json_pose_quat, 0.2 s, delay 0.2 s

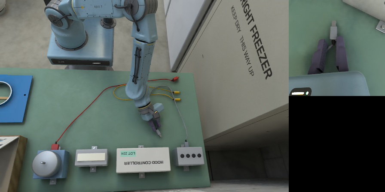R 544 413 824, 72 44 -54, 60 -79 16, 20. Camera 743 259 1653, -39 12 -91, 3 99 12
{"arm": {"position": [0.544, 0.413, 0.824], "rotation": [0.084, -0.819, -0.316, -0.471], "gripper": 0.020}}

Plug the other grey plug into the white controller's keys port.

{"arm": {"position": [0.527, 0.407, 0.847]}}
